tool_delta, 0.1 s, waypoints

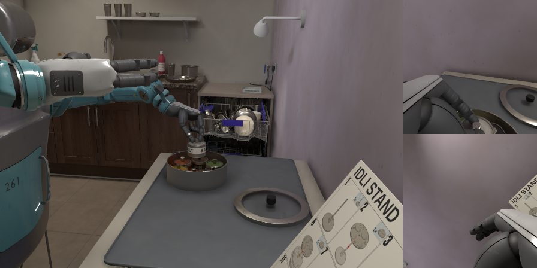R -134 48 559, 23 -9 97, 97 10 -22, 96, tips 15 -12 123, 21 106 124, 4 106 125. L -10 317 1014, 28 74 -61, -91 0 -41, 3, tips 15 -33 124, 16 -56 125, 7 -45 63. Camera 456, 0 29 96, 100 -2 0

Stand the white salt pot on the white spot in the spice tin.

R500499501500500500500 L497498505501500500497t502489497i502511496m500500500
